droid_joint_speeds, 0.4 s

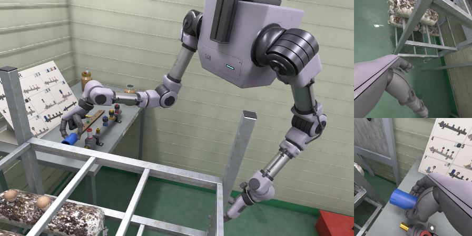R joints 10 7 91 7 -68 47, 551 -292 962, 10 45 -89, 79 -58 -20, 35, tips 15 21 124, 23 71 125, 5 70 125, -11 40 59, -27 38 54. L joints -49 3 88 90 -21 0, 49 136 758, 29 -85 -44, -56 -52 64, 96, tips 15 12 123, 26 -105 124, 5 -106 125, -16 -106 122, -40 -102 103. Torso joints 788. Base. Camera 635 586 1546, -50 -72 -48, -85 51 13

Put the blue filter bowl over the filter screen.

[-0.10, -0.16, 0.51, -0.40, -0.14, -0.85, 0.80, 0.000, 0.000, 0.000, 0.000, 0.000, 0.000, 0.000, 0.000, 0.000, 0.000, 0.003, -0.005, 0.000, 0.003, -0.005, 0.00, 0.00, 0.00, 0.00, 0.00, 0.00, 0.00, 0.000, 0.000, 0.000, 0.000, 0.000, 0.000, 0.000, 0.000, 0.000, 0.000, 0.000, 0.000, 0.000, 0.000, 0.000, 0.000, 0.000, 0.000, 0.000]
